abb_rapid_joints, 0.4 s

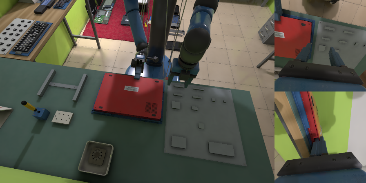R joints -28 -5 64 45 41 53, 529 -93 24, 100 1 0, 0 0 100, 2. L joints -13 29 77 0 -106 14, 591 95 117, 0 0 -100, -1 100 0, 63. Torso joints 725. Base. Camera 974 -31 633, -51 -7 -86, -16 99 2
T_ROB_R: MoveAbsJ [-28.0,-5.2,63.9,44.8,40.8,53.0], vmax, fine, tool0;
T_ROB_R: g_MoveTo 2.3;
T_ROB_L: MoveAbsJ [-13.2,29.4,76.8,0.1,-106.3,13.7], vmax, fine, tool0;
T_ROB_L: g_MoveTo 62.9;
Set_torso [724.9];
Set_base [0.0,0.0,0.0];

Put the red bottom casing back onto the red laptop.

T_ROB_R: MoveAbsJ [-28.2,-5.3,64.5,45.4,40.7,52.4], vmax, fine, tool0;
T_ROB_R: g_MoveTo 0.0;
T_ROB_L: MoveAbsJ [-13.2,29.3,76.9,0.1,-106.3,13.7], vmax, fine, tool0;
Set_base [-0.2,0.1,0.0];
